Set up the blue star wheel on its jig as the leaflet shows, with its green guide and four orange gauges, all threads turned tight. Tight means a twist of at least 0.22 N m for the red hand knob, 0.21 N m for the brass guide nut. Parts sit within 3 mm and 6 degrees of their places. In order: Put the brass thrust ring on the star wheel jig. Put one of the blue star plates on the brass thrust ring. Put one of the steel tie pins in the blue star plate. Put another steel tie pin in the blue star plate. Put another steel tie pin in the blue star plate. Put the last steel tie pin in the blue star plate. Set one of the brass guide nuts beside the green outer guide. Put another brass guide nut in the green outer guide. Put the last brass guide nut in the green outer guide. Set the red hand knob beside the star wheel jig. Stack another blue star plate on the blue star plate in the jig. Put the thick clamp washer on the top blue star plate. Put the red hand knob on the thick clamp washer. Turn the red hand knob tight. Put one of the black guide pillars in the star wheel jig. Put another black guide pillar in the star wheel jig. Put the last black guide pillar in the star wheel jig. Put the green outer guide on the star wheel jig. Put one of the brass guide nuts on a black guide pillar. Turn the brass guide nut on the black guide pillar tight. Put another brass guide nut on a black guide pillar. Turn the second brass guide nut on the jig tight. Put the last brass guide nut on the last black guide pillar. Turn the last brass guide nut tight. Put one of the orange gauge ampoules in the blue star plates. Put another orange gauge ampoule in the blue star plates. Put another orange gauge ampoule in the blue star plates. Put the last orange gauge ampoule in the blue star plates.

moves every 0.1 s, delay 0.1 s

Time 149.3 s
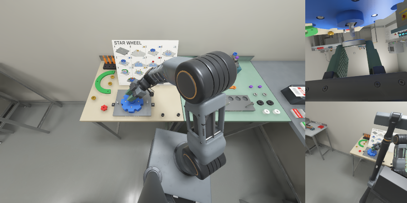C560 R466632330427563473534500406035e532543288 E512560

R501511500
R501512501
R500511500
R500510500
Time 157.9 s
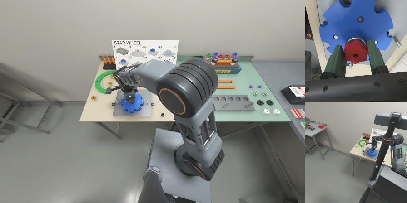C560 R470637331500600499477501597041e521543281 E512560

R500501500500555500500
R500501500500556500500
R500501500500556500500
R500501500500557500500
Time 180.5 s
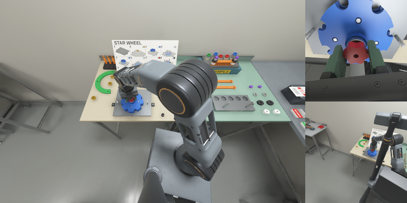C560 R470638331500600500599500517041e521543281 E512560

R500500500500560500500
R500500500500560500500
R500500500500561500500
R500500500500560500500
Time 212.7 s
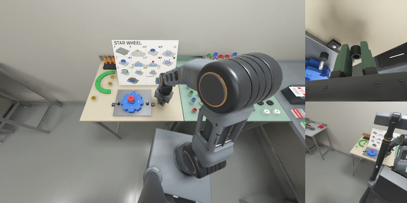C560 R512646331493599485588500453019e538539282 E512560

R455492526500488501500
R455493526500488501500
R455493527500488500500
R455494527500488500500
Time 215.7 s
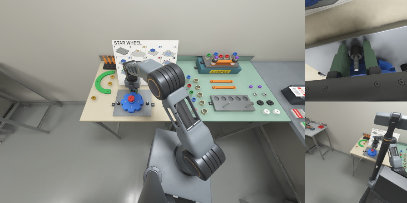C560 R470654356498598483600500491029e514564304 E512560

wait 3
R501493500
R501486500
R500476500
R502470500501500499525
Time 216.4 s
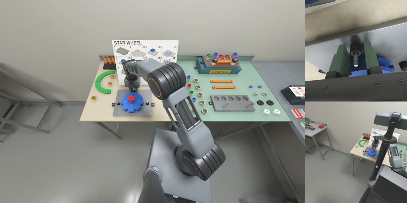C560 R470650356498598483600500491029e515562303 E512560

R517469502502501499500
R535471505502503499500
R548476507503504499500
R553481507503504499500
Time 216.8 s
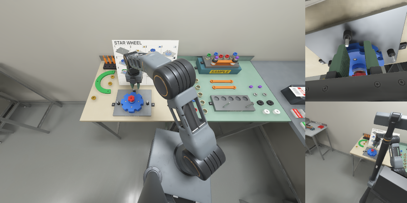C560 R479637357499599486599500489033e523553298 E512560

R555483507503505499500
R555484508503505499500
R555486508504505499500
R556486508504505499500
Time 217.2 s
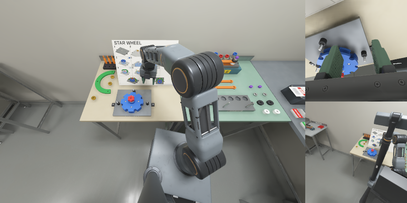C560 R503630361499600491598500482054e535545293 E512560

R556487507504505499500
R556488508504505499500
R553491507503504499500
R547494506503504499500
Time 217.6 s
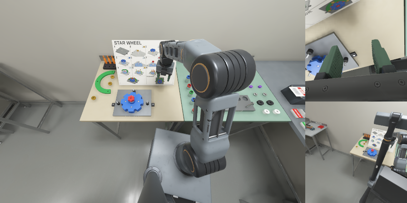C560 R526625364499600497597500474054e544541289 E512560

R534499505502503499500
R520502503502502499500
R509503502
hold
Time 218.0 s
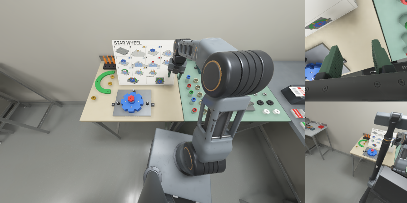C560 R539625366499600500596500471054e547541288 E512560

R500500500
hold
hold
B498500505
B494500513
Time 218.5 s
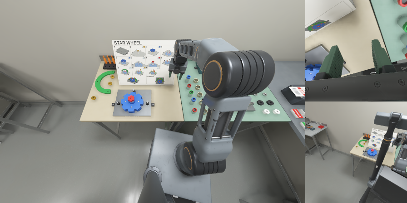C560 R539625366500600500596500471054e547541289 E512560

B488500523
B483500533
B479499543
R499500500 B476499551
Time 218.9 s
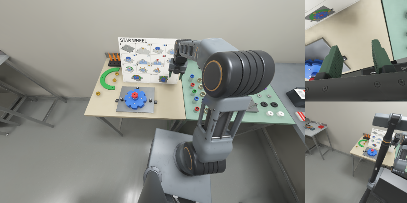C560 R539625366500600500596500471054e546541287 E512560

R499500500 B472498557
B468498563
R499499499 B466498569
B463497573
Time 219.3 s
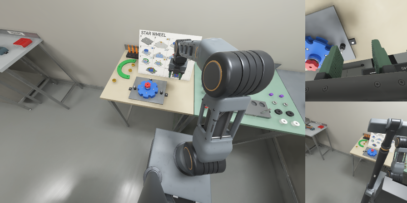C560 R539625366500600500596500471054e547541289 E512560

B461497579
B460497580
B458497581
B458497582
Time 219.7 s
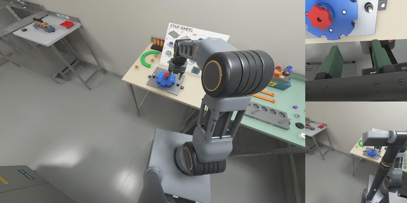C560 R539625366500600500596500471054e545541286 E512560

B459497581
B460497581
B461497578
B462497575
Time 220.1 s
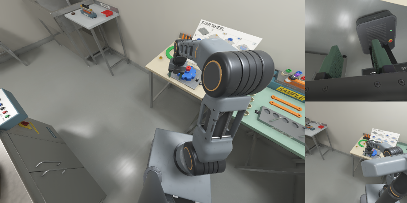C560 R539625366500600500596500471054e545541286 E512560

B465497569
B469497562
B472498556
B475498547
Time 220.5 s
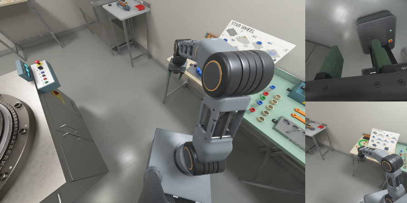C560 R539625366500600500596500471054e547541289 E512560

R501500500 B479498539
B484499532
R501500500 B489499523
B493499514
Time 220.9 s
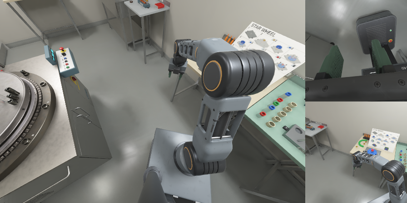C560 R539624366500600500596500471054e547541289 E512560

R502500501 B498499508
B503499508
B508499517
R499501500 B513499531
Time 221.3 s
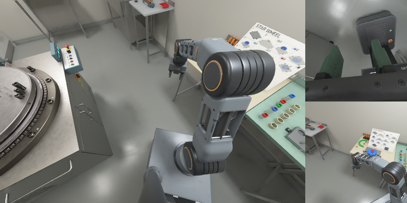C560 R539625366500600500596500471054e547541289 E512560

B519500543
B524500553
R499500501 B527501561
B530502570
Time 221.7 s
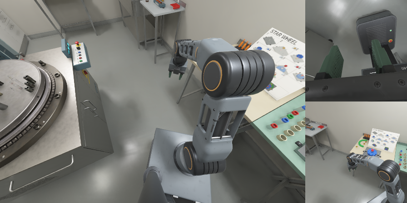C560 R539625366500600500596500471054e546541290 E512560

B534502578
B537503581
R500500500 B539503586
B540504588
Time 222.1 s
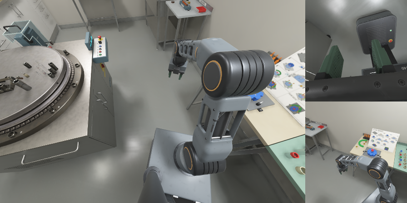C560 R539625366500600500596500471054e545541291 E512560

B541504588
B541504587
B541504585
B540504582
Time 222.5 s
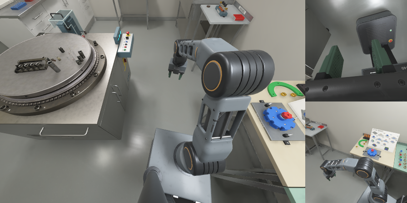C560 R539625366500600500596500471054e547541289 E512560

B537504576
B534503569
B530503561
B526503552
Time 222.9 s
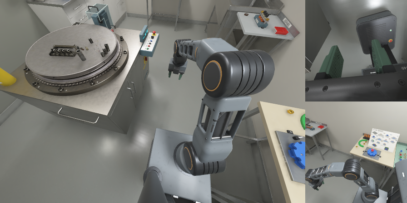C560 R539625366500600500596500471054e547541289 E512560

B523502544
R501500500 B518502533
B513502524
B507502514
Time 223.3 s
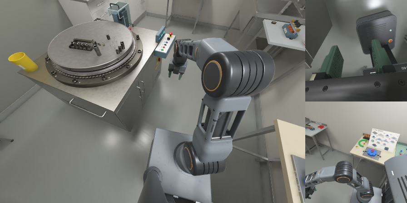C560 R539625366500600500596500471054e547541289 E512560

R501499499 B503501504
B503501494
B506501486
R500501501 B510501475
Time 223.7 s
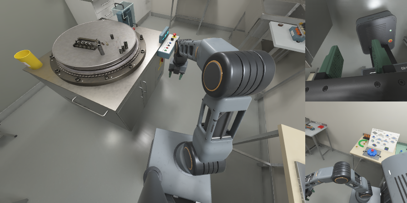C560 R539624366500600500596500471054e547541289 E512560

R501501501 B515501464
B518501454
R501500501 B522500445
B525500436
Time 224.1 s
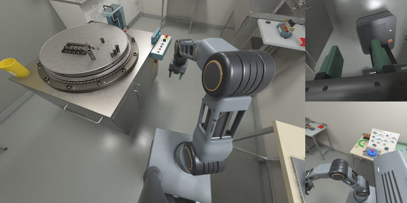C560 R539625366500600500596500471054e547541289 E512560

B528499428
R501500500 B530499420
B532498414
B535497410
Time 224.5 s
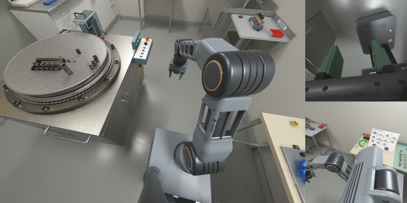C560 R540625366500600500596500471054e549541290 E512560

B535497408
B537496407
R501500500 B537496408
B537496409
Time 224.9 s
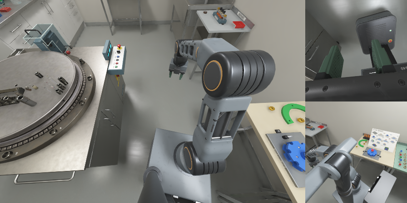C560 R540625366500600500596500471054e547541289 E512560

B536496412
B535496416
B533496421
B531497427
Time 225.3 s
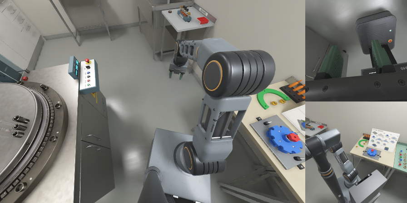C560 R540625366500600500596500471054e549541290 E512560

B529497434
B526497442
R499500499 B523497449
B519498458
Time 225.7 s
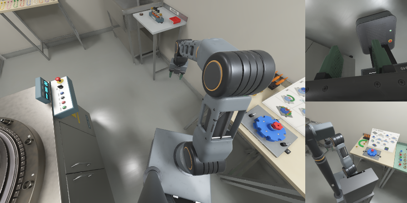C560 R540625366500600500596500471054e547541289 E512560

B515498469
R499499499 B511498476
B507498484
R498499500
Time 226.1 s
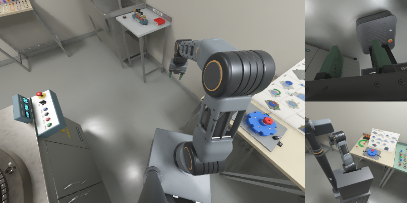C560 R539625366500600500596500471054e547541288 E512560

hold
hold
hold
hold
